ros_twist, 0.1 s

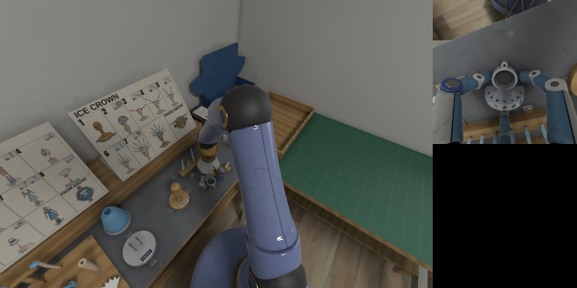R 474 75 14, 0 0 -100, 15 99 0, 59, tips 0 -37 146, 32 18 146, -33 19 146. Base. Camera 18 135 726, 67 -14 -73, -20 -98 0

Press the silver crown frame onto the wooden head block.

twist: {linear: {x: -0.002, y: 0.001, z: -0.003}, angular: {x: 0.00, y: 0.00, z: 0.00}}
gripper: {position: 0.045}
thumb: {thumb_x: 0.000, thumb_y: 0.040, thumb_z: -0.006}
index: {index_x: -0.053, index_y: -0.028, index_z: -0.012}
middle: {middle_x: 0.055, middle_y: -0.031, middle_z: -0.014}
cmd_vel: {linear: {x: 0.000, y: 0.000}, angular: {z: 0.00}}
